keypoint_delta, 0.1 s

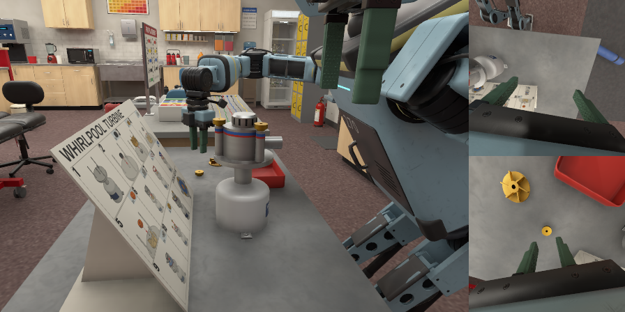R -108 280 896, 0 100 -1, 69 0 -72, 36. L 115 28 320, 0 100 0, -4 0 -100, 110. Base. Camera 375, 0 32 95, 100 -1 0

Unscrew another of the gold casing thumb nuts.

R499438500510501506494500493 L500500500 B500500500
